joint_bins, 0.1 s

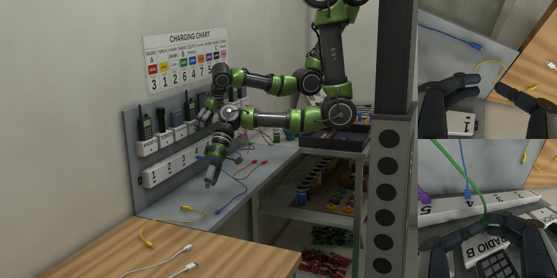R joints -40 23 83 -26 -95 -56, 573 146 218, 33 44 -83, -22 90 38, 4, tips 0 -15 127, 12 7 131, -12 5 132. L joints 20 -15 109 -43 -77 -84, 391 417 112, 28 13 -95, -29 96 4, 21, tips 0 20 129, 12 -18 131, -12 -19 131. Torso joints 816. Base. Camera -281 1555 646, 48 -83 -27, -87 -49 -6

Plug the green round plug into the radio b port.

127 129 127 126 127 130 0 128 128 128 128 128 128 128 128 128 128 128 128 128 128 128 43 128 128 128 128 128 128 128 128 128 128 128 128 128
